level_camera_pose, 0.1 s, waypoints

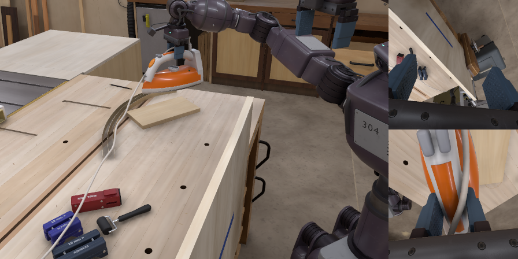R -69 435 1345, -5 100 0, -61 -3 80, 33. L 263 194 730, 0 100 0, 46 0 -89, 94. Camera 754, 0 50 87, 100 -1 0
R483609586495600500439497580033 L566548433500600500546500411094

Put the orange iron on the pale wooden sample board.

R479619602495600501437496578023 L566548432
